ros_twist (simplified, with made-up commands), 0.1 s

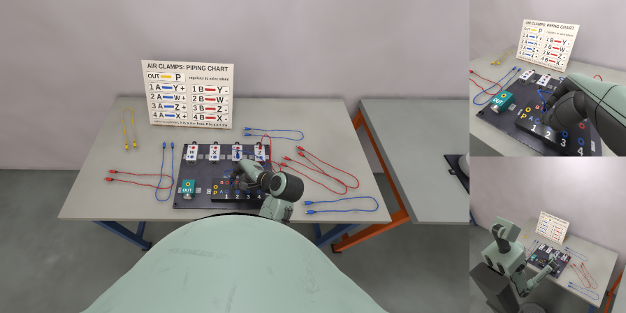R 451 5 116, -6 50 -87, 100 8 -3, 0, tips 20 43 148, 22 70 151, 8 54 75, -13 52 67. Base. Head 0 56. Camera 101 0 810, 56 0 -83, 0 -100 0

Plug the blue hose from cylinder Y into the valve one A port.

twist: {linear: {x: -0.014, y: 0.056, z: -0.073}, angular: {x: 0.15, y: -0.16, z: 0.00}}
gripper: {position: 0.000}
thumb: {thumb_x: 0.000, thumb_y: 0.000, thumb_z: 0.000}
index: {index_x: 0.000, index_y: 0.000, index_z: 0.000}
middle: {middle_x: 0.000, middle_y: 0.000, middle_z: 0.000}
ring: {ring_x: 0.000, ring_y: 0.000, ring_z: 0.000}
cmd_vel: {linear: {x: 0.000, y: 0.000}, angular: {z: 0.00}}
head: {pan: 0.00, tilt: 0.00}
